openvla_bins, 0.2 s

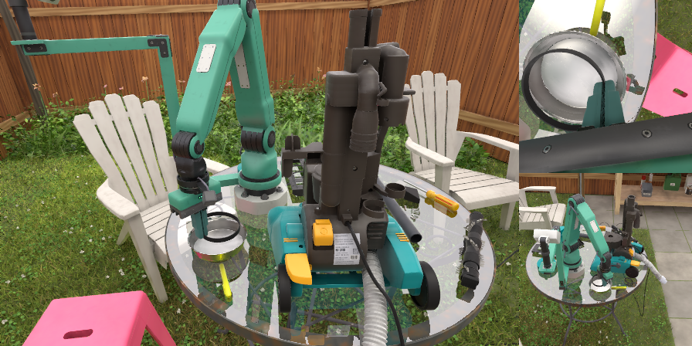R -139 140 710, 4 90 43, -70 33 -63, 2. Camera 502, -4 -90 -43

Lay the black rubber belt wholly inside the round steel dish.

128 142 136 128 128 128 0
